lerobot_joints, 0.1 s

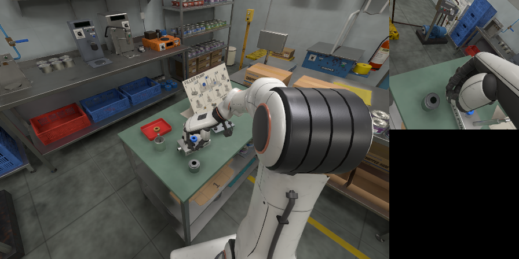R joints 16 8 116 29 70 -127, 539 19 157, 3 6 -100, 43 90 7, 2, tips 22 55 176, 34 78 178, 8 79 178, -15 61 80, -31 59 72. Torso joints 520. Base. Head -13 42. Camera 22 138 743, 72 -16 -67, -22 -98 0
{"j1.pos": 16.2, "j2.pos": 8.1, "j3.pos": 115.7, "j4.pos": 29.3, "j5.pos": 69.8, "j6.pos": -127.2, "grip.pos": 2, "thumb_x.pos": 22.1, "thumb_y.pos": 54.6, "thumb_z.pos": 175.6, "index_x.pos": 33.7, "index_y.pos": 77.6, "index_z.pos": 177.6, "middle_x.pos": 8.3, "middle_y.pos": 79.0, "middle_z.pos": 177.6, "ring_x.pos": -14.7, "ring_y.pos": 60.6, "ring_z.pos": 79.6, "little_x.pos": -31.2, "little_y.pos": 59.2, "little_z.pos": 71.9, "t1.pos": 520.3, "forward.pos": 0.0, "left.pos": 0.0, "turn_left.pos": 0.0, "pan.pos": -12.7, "tilt.pos": 42.2}

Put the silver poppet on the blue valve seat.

{"j1.pos": 15.8, "j2.pos": 12.2, "j3.pos": 106.2, "j4.pos": 25.4, "j5.pos": 74.3, "j6.pos": -123.5, "grip.pos": 0, "thumb_x.pos": 22.0, "thumb_y.pos": 63.6, "thumb_z.pos": 172.8, "index_x.pos": 32.7, "index_y.pos": 73.8, "index_z.pos": 176.5, "middle_x.pos": 8.0, "middle_y.pos": 73.5, "middle_z.pos": 175.3, "ring_x.pos": -14.3, "ring_y.pos": 60.4, "ring_z.pos": 79.2, "little_x.pos": -30.6, "little_y.pos": 59.2, "little_z.pos": 71.8, "t1.pos": 520.3, "forward.pos": -0.2, "left.pos": 0.0, "turn_left.pos": 0.0, "pan.pos": -12.7, "tilt.pos": 42.2}
